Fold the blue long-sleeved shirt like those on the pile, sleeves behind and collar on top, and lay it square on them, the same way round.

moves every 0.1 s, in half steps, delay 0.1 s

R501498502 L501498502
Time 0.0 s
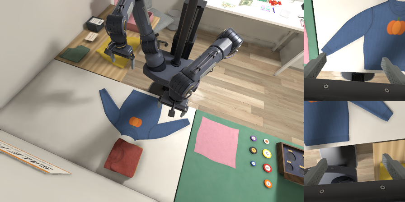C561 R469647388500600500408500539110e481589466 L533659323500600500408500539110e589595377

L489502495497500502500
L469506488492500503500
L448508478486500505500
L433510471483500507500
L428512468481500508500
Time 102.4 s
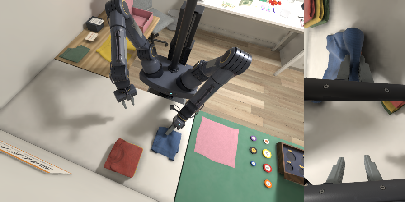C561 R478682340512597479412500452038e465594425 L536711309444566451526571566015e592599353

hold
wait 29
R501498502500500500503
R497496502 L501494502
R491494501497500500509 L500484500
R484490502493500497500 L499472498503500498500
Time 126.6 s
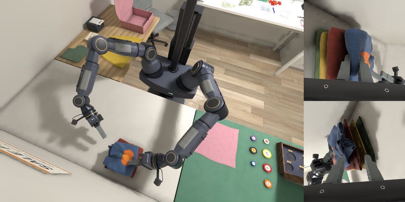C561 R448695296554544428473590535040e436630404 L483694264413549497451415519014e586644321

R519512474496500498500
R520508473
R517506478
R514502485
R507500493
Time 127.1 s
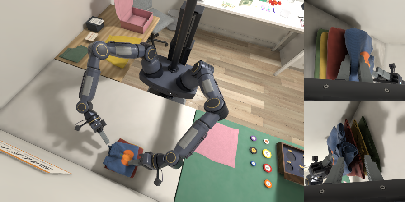C561 R452697290554543428474590534040e437634399 L483694264413549497451415519014e586644321

hold
hold
hold
R498502501495500496495
R496506501491500494488
R493510497490500493500
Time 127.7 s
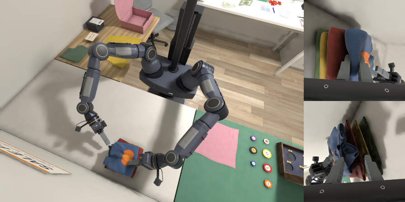C561 R452698289555539427476592531040e436636399 L483694264413549497451415519014e586644321

R495508493490500493487
R502508489491500494500
R509506489494500495500
R514502488495500496500
R512502486
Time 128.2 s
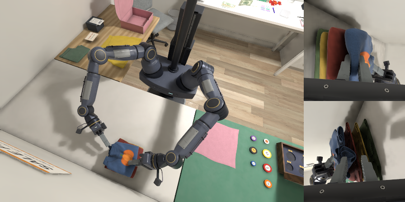C561 R452700286557531424481595525027e433643398 L483694264413549497451415519014e586644321

R514502485
R514502485
R510502490
R507502493
hold
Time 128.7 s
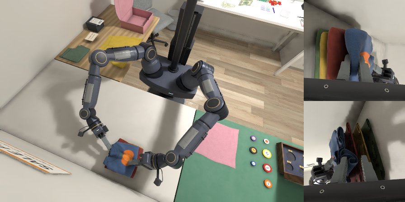C561 R455701283557531424481595525027e434645395 L483694264413549497451415519014e586644321

hold
hold
R501498502500500500495
hold
hold
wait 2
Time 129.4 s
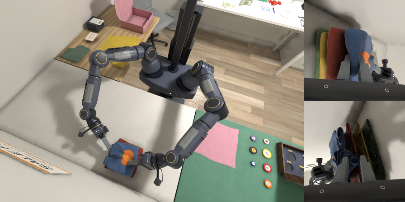C561 R455701283557531424481595525022e435645395 L483694264413549497451415519014e586644321

hold
R503498500500500500490
R504496499500500500490
R504494499500500500497
R506494498
R505494497500500500494
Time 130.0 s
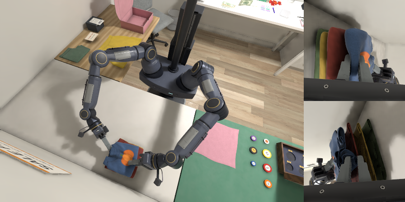C561 R455701282557531424481595525012e435645395 L483694264413549497451415519014e586644321

R505494497500500500494
R504494499500500500495
R504494499
hold
R503496500
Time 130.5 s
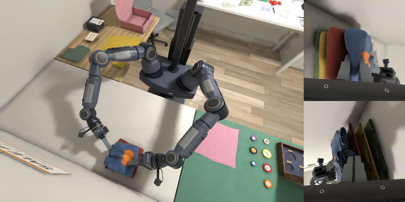C561 R456699282557531424481595525002e435644395 L483694264413549497451415519014e586644321

hold
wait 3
R501496504500502500500
R500494507500504500500 L503498500
R498490511500508500500 L504498502
R498490514498510501500 L506498501
